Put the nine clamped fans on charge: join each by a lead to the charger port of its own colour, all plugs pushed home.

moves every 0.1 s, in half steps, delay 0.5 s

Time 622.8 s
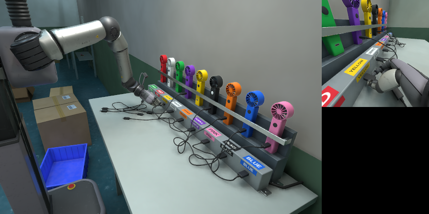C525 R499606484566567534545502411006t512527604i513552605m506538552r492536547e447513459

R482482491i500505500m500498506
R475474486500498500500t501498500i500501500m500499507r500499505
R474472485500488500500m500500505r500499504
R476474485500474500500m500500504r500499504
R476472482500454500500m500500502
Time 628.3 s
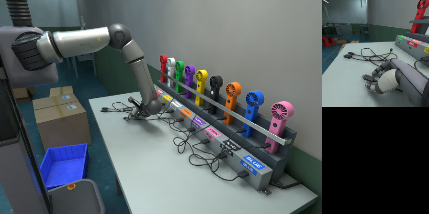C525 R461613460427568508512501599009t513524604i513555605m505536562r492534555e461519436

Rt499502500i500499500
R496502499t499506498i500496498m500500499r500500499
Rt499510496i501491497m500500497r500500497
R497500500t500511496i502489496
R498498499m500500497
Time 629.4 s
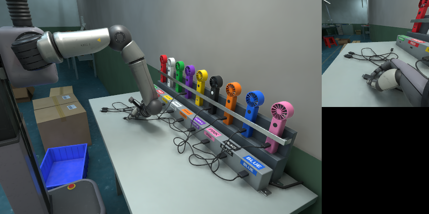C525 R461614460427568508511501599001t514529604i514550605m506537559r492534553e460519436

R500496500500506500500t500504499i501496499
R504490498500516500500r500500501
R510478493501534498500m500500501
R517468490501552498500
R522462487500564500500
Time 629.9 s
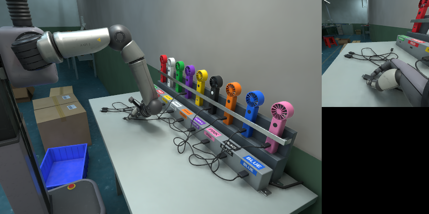C525 R461613460427568508511501599002t513528605i513550605m506537556r492535549e460519436

R524460485500570500500
R524462485500570500500e494444435
R524464485500572500500
R524468485500572500500
R525470487500572500500
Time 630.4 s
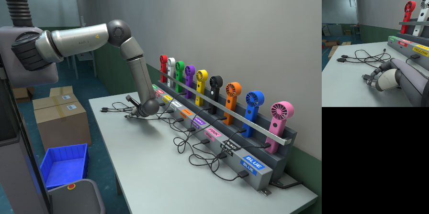C525 R464609459432568526536500593003t513528605i514550606m506537557r492535550e461513430

R527474488500570500500
R526476489500570500500
R526480489500570500500
R526482489500572500500
R531484489500572500500
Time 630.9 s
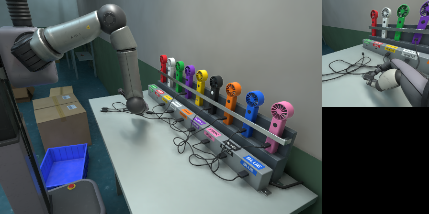C525 R470602457454568557578500563003t513528605i514550606m506537557r492535550e459502417

R540482487500572500500
R553480483499572502500t501504499
R573474480499572502500
R587470478498572499500
R595468477498574499500
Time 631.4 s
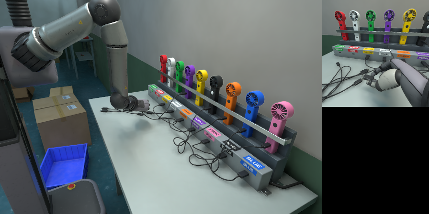C525 R477598455488568573599500516003t513528605i514550606m506537557r492535550e456497411

R598466476498574499500e483476555
R599466475500574500500t501506498i500494498e482480564
R604466478500572500500t501507498i500493498m500500499r500500499
R615466484500570500500t501508498i501492498r500501499
R615472497498564499500m500500498r500501498
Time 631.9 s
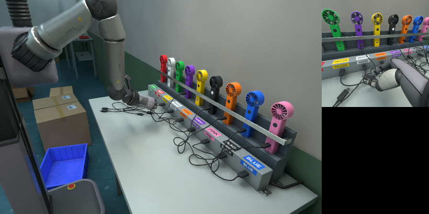C525 R494593450525568569594501465003t514528605i514550606m506537557r492535550e454492416

R606480512500556500500i501491497
R585488524501546498500m500501498
R562494527501534498500r500500499
R539498522501524498500
hold
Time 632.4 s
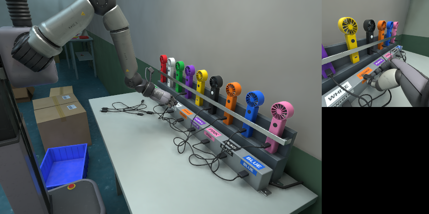C525 R518586445556569547564500423002t514529605i513550606m506537556r492535549e451490430

Rt500506498i501495498
R499498502t500505499i501496499m500499501r500500501
Rm500499502r500500502
Rt499505499
Rm500500502r500499502
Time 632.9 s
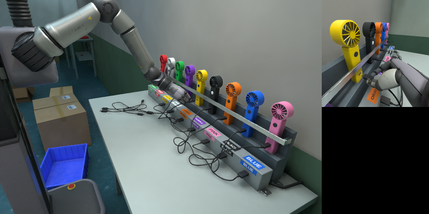C525 R531585449566568533544501410002t515528605i513549605m506538554r492535548e450497443

R500496503494502501500
R502496504492502501500
R504496505492502501500
R504498505
hold
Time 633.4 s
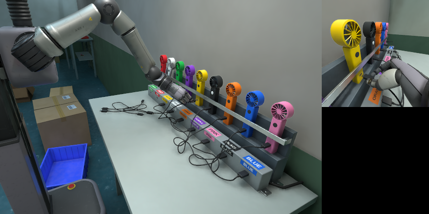C525 R532585449566568532543501410002t514529605i513551606m506537556r492535550e450497443

R503498502
hold
hold
R500498503
hold
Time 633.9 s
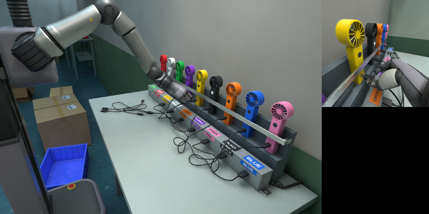C525 R533585450566570529542497409002t514529605i513551606m506537557r492534551e450498445

R500498503
hold
Rt502505499i501493498
Rt502506498
R499500502504500498500t502508498i501491497m500500499r500501499
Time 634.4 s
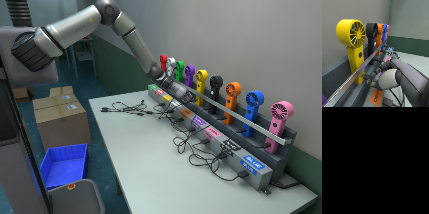C525 R533585450566570529542497409002t513529605i513551606m506537557r492534551e450498445

R499502502509502494500t501510497i501490496m500500498r500501498
R499502502507506490500
R499502504497510488500t501510497m500500498r500501498
R499500504489508492500m500500498r500501498
R502496504489504504500
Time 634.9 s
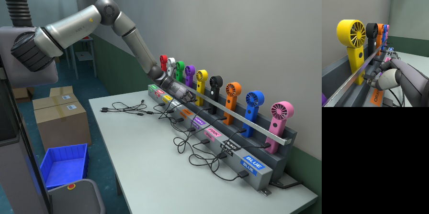C525 R533585450566569529542497409002t514529605i513550606m506537557r492535550e450498445

R503494502498496513500
R506492499506492519500
R504494498505490514500
R503498500499494502500
R500502503496498492500
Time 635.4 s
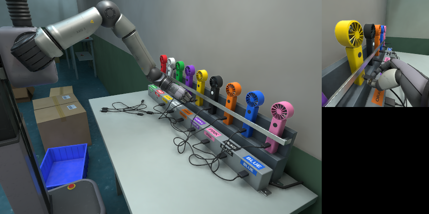C525 R533585450570566525538494408002t513529605i513550605m506537554r492536547e450500447

R499504504498502489500
R499504504502504491500
hold
hold
hold
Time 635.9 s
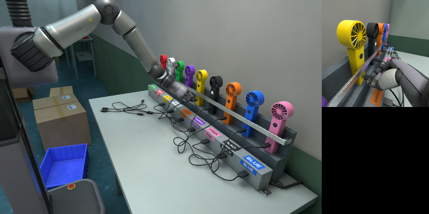C525 R533585450565570528542497409002t513529605i513550605m506537553r492536547e450498444

R503500502504500501500t503511496i502489496m500501499
R504502501509500502500t503512496
R504502501509500502500i502488496
R504500501506498502500
R503500502500498500500
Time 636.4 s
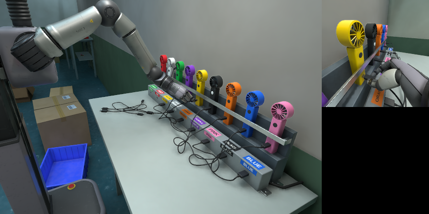C525 R533585450568568528541497409002t513529605i513550605m506537553r492536547e450499445

R505500504496500499500
hold
R505500504498500499500
hold
hold
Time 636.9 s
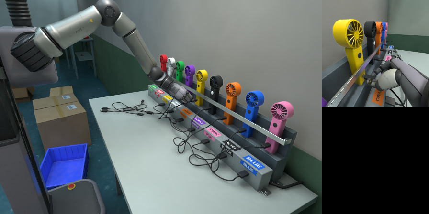C525 R533585450567567531541501409002t514529605i513550605m506538552r492536547e451499444

hold
Rt503515495i502486495
R505498504t504519493i504482493
Rt504520492i504481492
R506498505i501480491
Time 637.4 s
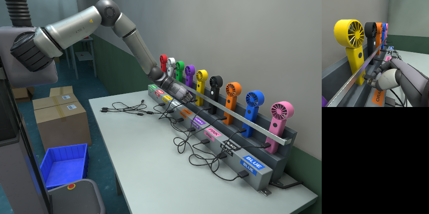C525 R534585450568567530541500409002t513529605i513550605m506538552r492536547e451499444

Rt505515494i497481491
R500498503497500500500t504507498i502487495
R502498504t505509497i503485494
Rt504511496i503483492
Rt504513495i503481491
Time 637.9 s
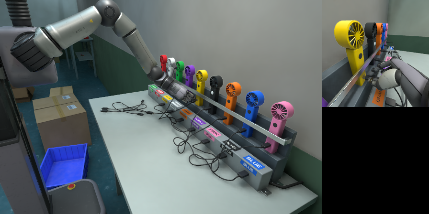C525 R534585451568567530541500409000t513535603i514548605m506538552r492536547e451499444

Ri502480490
Rt500510496i500490496
Rt500512495i501488495
Rt498498502i498503502m499499510r500497508
Rt499499502i499500502
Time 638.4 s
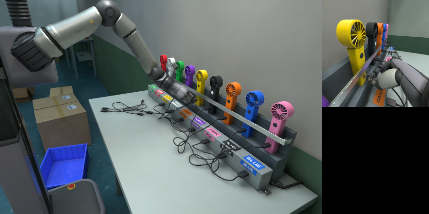C525 R534585451568567529541499409000t515537602i516543603m506538552r492536547e451500445

Rt500501501i500498501r500498507
Rt501504499i501495499
Rt501513495i502486494m500500499r500501499
Rt502516494i503484493m500500497r500500497
Rt500505499i500497499
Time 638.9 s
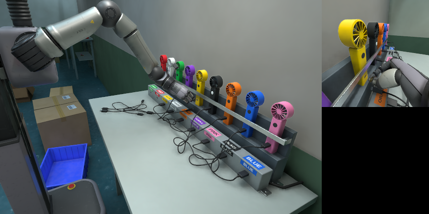C525 R535585451568567529541499409000t512535604i514546606m505536560r492534553e451500445

Rt501503499i500501500m500500497r500500498
Rt501505498i501496498r500501499
Rr500501499
R496498499i501495499
R491500498t501498500i500502501m500500501r500500501
